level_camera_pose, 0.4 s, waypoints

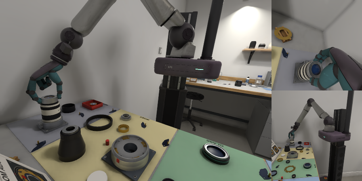R -313 164 431, 10 99 4, -86 11 -49, 43, tips 13 18 124, 25 76 125, 7 77 125, -10 42 56, -22 42 51. Base. Camera 281, 2 26 97, 100 -6 0
R422541358510599504414511451043t500500500i500500500m500500500r500500500l500500500 B500500500

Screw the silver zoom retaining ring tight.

R422541358511599496408511538029t510542485i496479495m499479493r500501500
